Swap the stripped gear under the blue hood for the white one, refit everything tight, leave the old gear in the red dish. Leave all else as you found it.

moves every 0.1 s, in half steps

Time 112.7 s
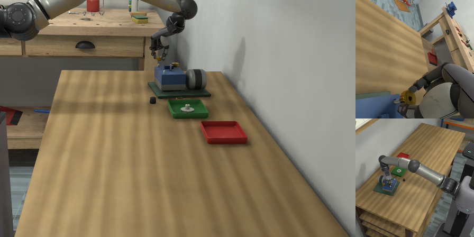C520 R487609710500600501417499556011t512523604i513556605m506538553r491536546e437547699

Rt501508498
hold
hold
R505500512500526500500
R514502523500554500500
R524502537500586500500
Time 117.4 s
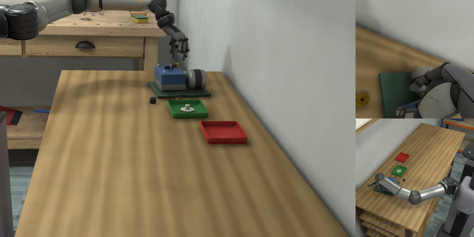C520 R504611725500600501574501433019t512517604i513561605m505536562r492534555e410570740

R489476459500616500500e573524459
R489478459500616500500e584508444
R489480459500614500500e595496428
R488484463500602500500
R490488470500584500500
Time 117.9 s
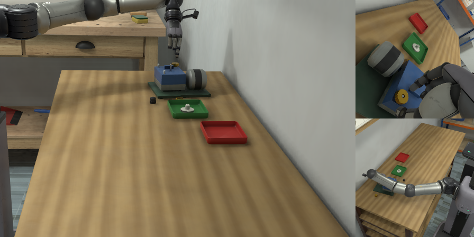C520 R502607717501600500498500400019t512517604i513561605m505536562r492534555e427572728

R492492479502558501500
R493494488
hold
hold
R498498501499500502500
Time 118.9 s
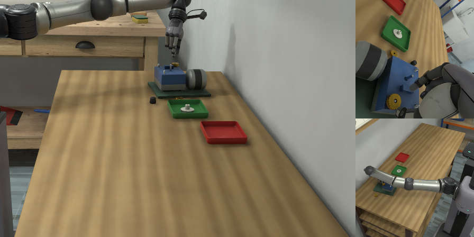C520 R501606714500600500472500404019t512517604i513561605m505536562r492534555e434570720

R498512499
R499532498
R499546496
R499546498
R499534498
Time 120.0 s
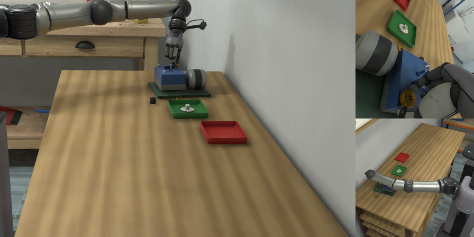C520 R501615714500600500472500404015t513520604i513558605m505536562r492534555e433575721

R496500499500496500500t500504500i500502500
R498498501500490500500
R498498499500482500500t500501500
R496498499500470500500t500504499i500495499m500500499
R496498499500456500500t501510497i501487497m501500497r500500498e453512546
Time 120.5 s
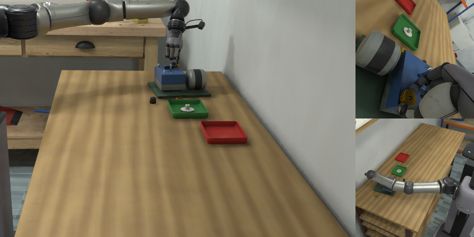C520 R502615714500600500482500402012t513523604i513559605m505536562r492534555e430575725

R496498499500438500500t501515495i502483496
R496498499501420498500t501513496i502487497m500500497r500500498
R498498499501394498500t500514496i502486496m500500497r500500498e412494563
R496498499501376498500t500511497i502489497r500500498
R498496499498368499500t500513496i502487496m500500497r500500498e424448538
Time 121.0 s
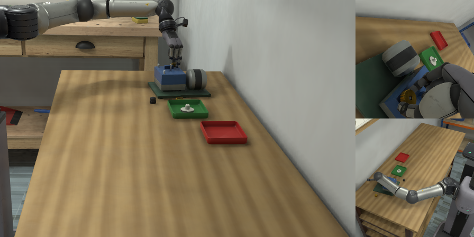C520 R501615714499600502546502411009t514524604i513556605m505536557r492534552e414574738

R496496499499370498500i503486496r500500498
R499498498497378497500i502486496m500500497r500500498e477388487
R499498498499386498500t500515495i502485495r500500498e502370459
R499498498499390498500
R499498498498392499500m500501499r500501498e545376407
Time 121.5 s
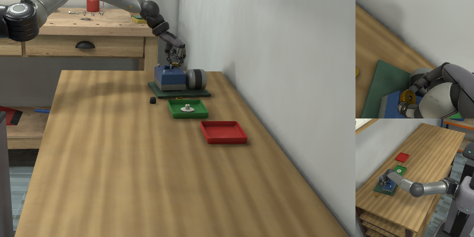C520 R501615714499600501598501483009t513524604i513555604m506536554r492534549e409550735

R499498498499390498500
R499498498498384499500t500511497i502490498m500501499e563436396
R498498499501372498500t500512497i502489497r500501499
R500498500501362498500t500514496i502487496e579498405
R500498500501356498500t500516495i502485495
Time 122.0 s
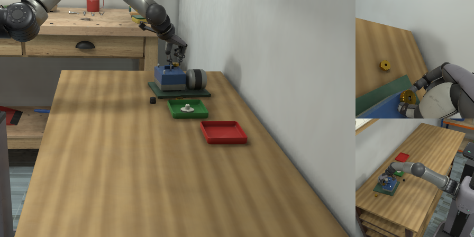C520 R501615714500600500575500566011t514523604i513555605m505538553r492536547e422536712

R498498499500354500500i502486496
R498498499500354500500e583570433
R498498499500360500500t499516495
R498500499498370499500
R498500499498382499500
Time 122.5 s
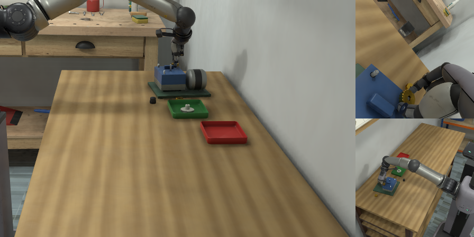C520 R501615714500600501478499598011t514523604i513554605m505538553r492536547e439550697

R497500497498416499500
hold
Rt498517495
R496498499498496501500
hold
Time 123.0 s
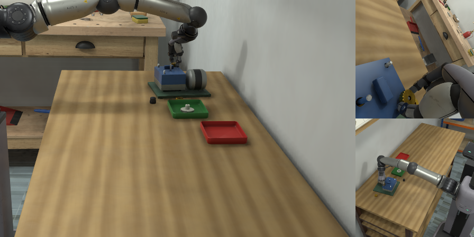C520 R501615714500600501445499583010t514523604i513555605m505538553r492536547e444560693

hold
hold
R498500499498506499500t498514496i502488496
R498500499498518499500t499506499i501495499
R498500501498550501500t500499500i500501500
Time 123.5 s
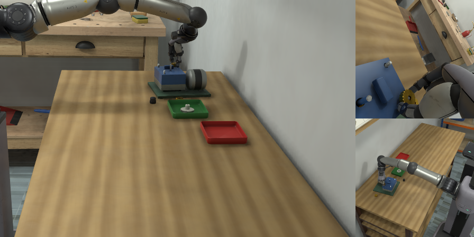C520 R501615714500600502447499585011t514523604i513555605m505538553r492536547e444559693

R498498499496584501500t500498500i500502500e460422536
R498498499496616501500t500498500i499503500
R497498497498632501500t501498500i500503500
R494496498498642499500i500502500e423420560
R495498496500644500500
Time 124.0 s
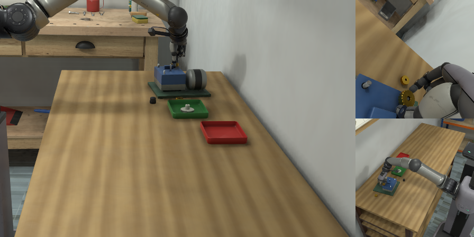C520 R501615714500600501526499596017t514519605i513559605m505538553r492536547e432541702

R497500497498644499500e418462584
R497500497498644501500t499499500i500501500m500499503r500499503
R497500497498636499500m500499506r500498505
R498500499498624499500m500498506r500498505e430546606
R498498499501614498500t499500500i500501500m500500505r500499505
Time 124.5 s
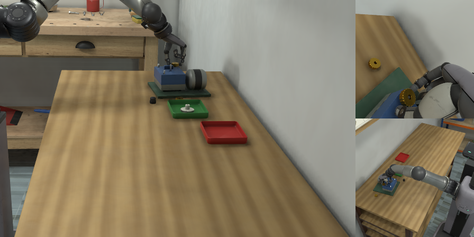C520 R501615713499600500597501524017t514518605i513560605m506536558r492534551e415538722

R499500502501608498500t499500500m500500504
R499498502501608498500r500500503e460634592
R499500502500610500500
R500500500500618500500
R499500498500626500500e531616507
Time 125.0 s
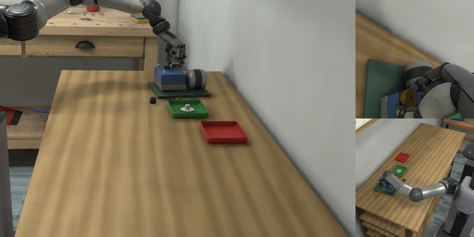C520 R501615714499600501584501445018t513518605i513561605m506536562r492534555e408564740

R499498498500636500500m500501501
R499498498498640499500
R499498498498634499500
R499498496498624499500
R497498497501600498500
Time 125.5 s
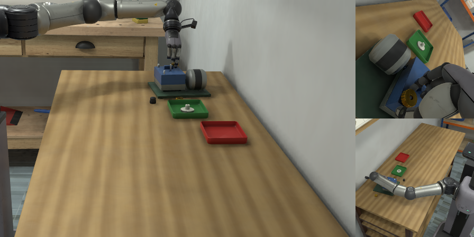C520 R502616714500600500499500400018t513518605i513561605m506537562r492534556e425575730

R495496496502562501500
hold
R496498501502506501500
R496498501i499502501
hold
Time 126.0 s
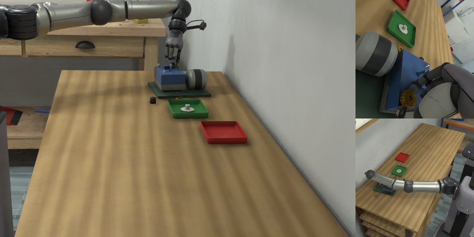C520 R501615714500600499472499404018t513518605i513559605m506537562r492534556e433575721

Rt500505500i500497500
Ri500495500
R496500499502496501500t500505500i500495500
R496498499502490501500t500501500i500499500
R498498501500476500500t500506498i500495498m500500499r500500499e479510527
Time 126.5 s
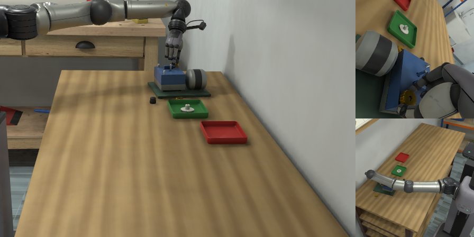C520 R501615713500600500474500403013t513521605i513556606m506537562r492534556e432574722

R498498501501456498500t500511497i501490497m500500497r500500497
R498498501501430498500t500513496i501488496
R496498501501400498500i502488497m500500497
R496498499500378500500m500500497r500500498e401492571
R496498499498366499500r500500498
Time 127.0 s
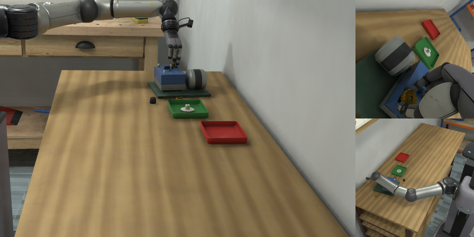C520 R501615714500600502530502405010t514524604i513556605m506537559r492534552e417575736

R496496499499366498500m500500497r500500498
R497496497499374498500e452406508
R497496497499382498500i502487496m500500498r500500498
R497498497499388498500t499511497m500500498
R497498497499392498500e531356417
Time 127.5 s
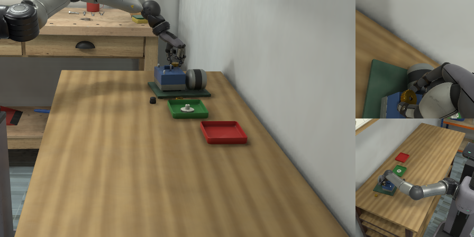C520 R501615714499600501595501469010t514524604i513555605m506537555r492534549e408554737

R497496495499392498500m500500498r500501498
R497498497499388498500e558402384
R497498497501382498500
R499498498501374498500
R499496498502368499500t498511497m500501499r500501499e577502404
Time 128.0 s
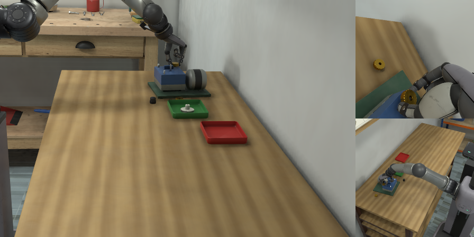C520 R501615714500600500586500552010t514524604i513555605m506537553r492535548e420534713

R499496498502364499500
R499498498500362500500
R499498498500362500500e579570440
R499498498500364500500
R499498498500372500500
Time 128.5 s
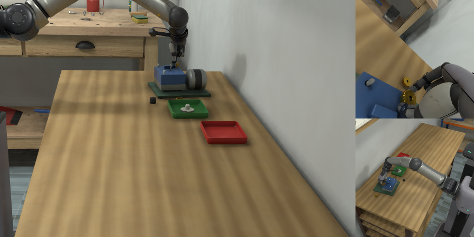C520 R501615714500600501500499600011t514523604i513555605m506538552r492536547e436544697

R498498499500382500500
R499498498500412500500
R499498498498450499500
R499496498498480499500
hold
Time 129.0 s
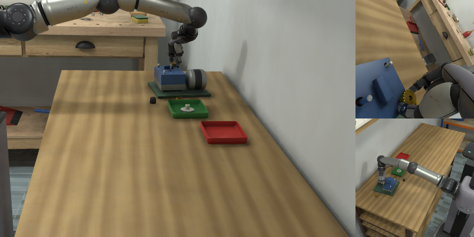C520 R501615714500600501445499583011t514523604i513555605m506538552r492536547e444560692

R498498499
Ri502489497r500501500
R498498499498504499500t499506499i501495499
R498498499498510501500t500499500i499500500r500499500
R498498501499536502500t500498500i499501500r500499500
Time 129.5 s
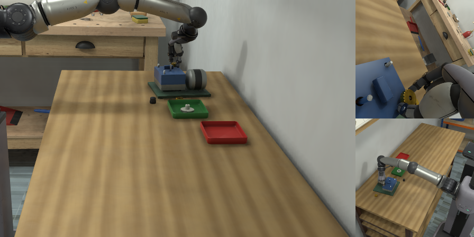C520 R501615714500600501446499584012t514523604i513556605m506538552r492536547e444559692

R498498499499572502500t500497500i500502500e468428524
R498496499500604500500t500497500i501503500
R497496497498626499500i500502500
R496496499498638501500m500499502r500500502e427410549
R495498496499644502500t499499500i499501500m500499504r500499504
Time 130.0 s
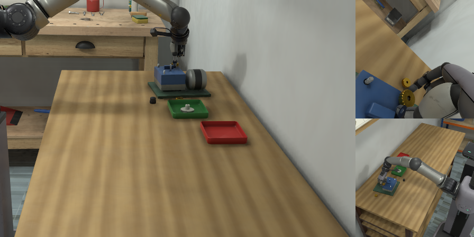C520 R501615714500600501518499598017t514519604i513559605m506538553r492535547e433541699

R497500497499644502500m500500505r500498505e419450574
R497500497499644502500m500500505r500499504
R496500499498640501500i500501500m500500505r500500504
R496498499498628499500r500500503
R498498499499614498500e434560616
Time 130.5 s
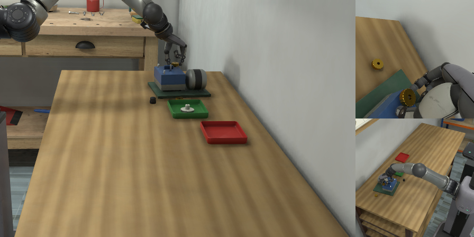C520 R501615713499600501595501531018t513518604i513560605m506537560r492534554e416535718

R499500502499606498500m499500501r500500502
R499500502500604500500m499500501
R499500502500604500500
R498500499500610500500m500500501
R498498499500620500500e516636530
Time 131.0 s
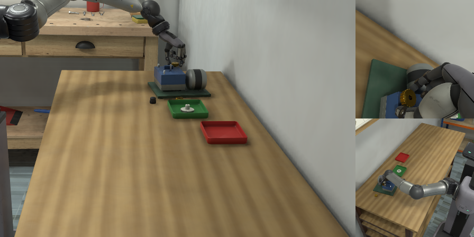C520 R501615714499600501589501454018t513518604i513560605m505537561r492534556e407560739

R499498498500630500500
R499498498500638500500
R499498498498638499500
R499498498498630499500
R499498498500618500500
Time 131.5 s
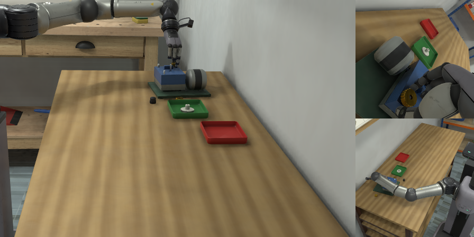C520 R501615714500600500510500400018t513518604i513561605m505537562r492534556e422575733

R497498495500584500500
R495496496502546501500
hold
hold
R496498501i499502500
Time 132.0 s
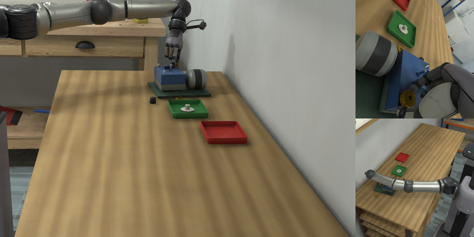C520 R501615714500600500473500404017t513518604i513559605m505537562r492534556e433574722

hold
Rt500502500i500499500
Rt500505500i500496500
R496500499500498500500
R496498499500494500500t500504500i500496500
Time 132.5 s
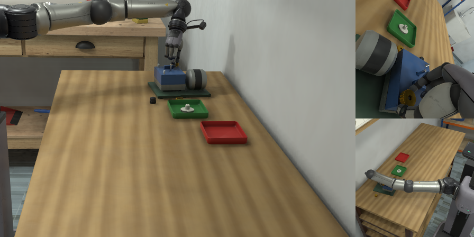C520 R501615714500600500473500404013t513522604i513557605m505537562r492534556e433574722

R498498499500486500500t499500500i500499500
R498498499500468500500t500505499i501496499r500500499e469512534
R498498499501448498500t500510497i501491497m500500497r500500497
R498498501501418498500t501513497i502488497
R498498499501390498500i501489497
